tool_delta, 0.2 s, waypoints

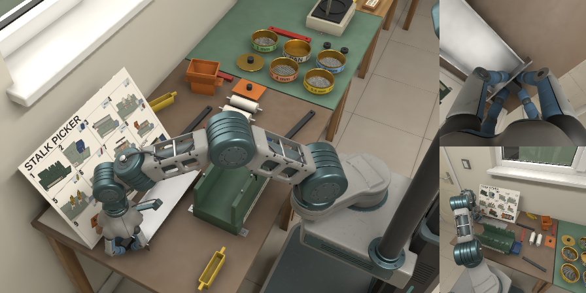R -246 1089 615, 0 100 0, -48 0 -88, 31, tips 0 -25 158, 23 0 158, 0 26 159, -23 0 158. Camera 1115, 0 75 66, 100 0 0

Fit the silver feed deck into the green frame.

R500500500500500500484t500507496i490500495m500488494r510500495
